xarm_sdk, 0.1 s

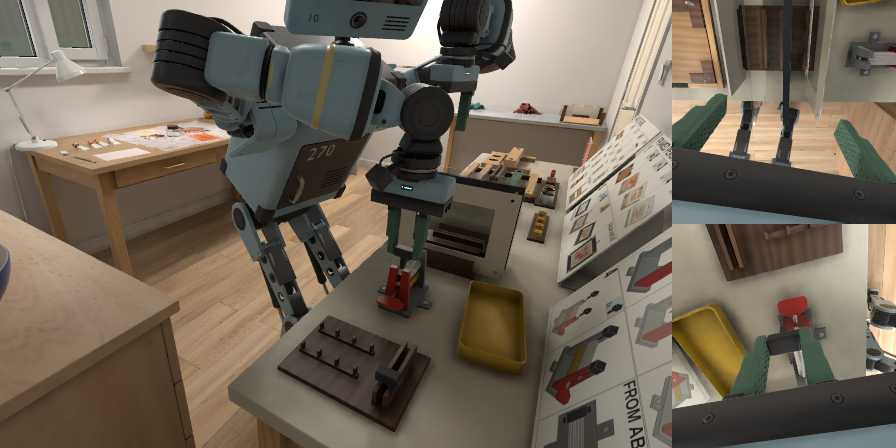R 532 -272 146, 0 -1 -100, -98 -22 0, 31. L 432 1 288, 0 0 -100, 0 -100 0, 110. Base. Camera 806 -724 421, -62 66 -42, 72 69 3
right.set_servo_cartesian([532.0, -272.1, 146.2, 179.9, -0.4, -77.2])
right.set_gripper_position(237)
left.set_servo_cartesian([432.4, 0.6, 287.9, 180.0, 0.0, 0.1])
left.set_gripper_position(850)
base.move(0.0, 0.0, 0.0)

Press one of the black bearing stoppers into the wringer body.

right.set_servo_cartesian([516.1, -249.5, 140.2, 179.7, 0.0, -77.2])
right.set_gripper_position(9)
left.set_servo_cartesian([432.5, 0.5, 287.8, 180.0, 0.0, 0.1])
base.move(-0.1, 0.0, 0.0)
